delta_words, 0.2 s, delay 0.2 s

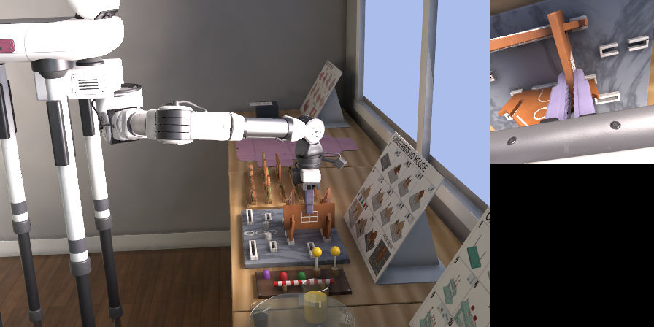R 151 624 1563, 0 100 0, 3 0 -100, 6. Base. Camera 1529, -1 30 95, 100 4 0

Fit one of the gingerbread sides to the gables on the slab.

R left 4 down 5 tipaway 0 close 2 B500500500
